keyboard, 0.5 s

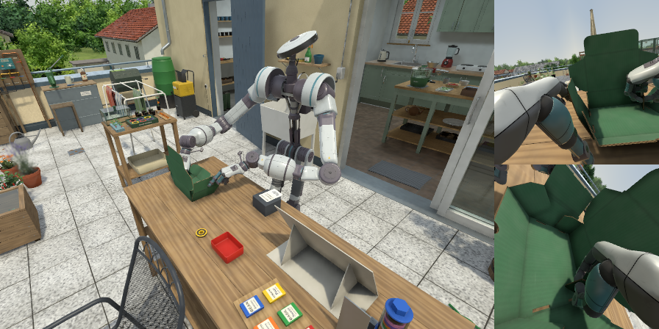R -432 897 1408, -25 97 -5, 3 -5 -100, 0, tips 21 45 131, 28 63 135, 9 56 78. L -190 854 1292, -60 80 1, 56 41 72, 85, tips 21 14 152, 22 -129 153, 8 -54 93. Base. Camera 934, -1 49 87, 100 2 0

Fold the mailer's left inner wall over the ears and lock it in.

L> a10 r1 w9 k1 j1 x1
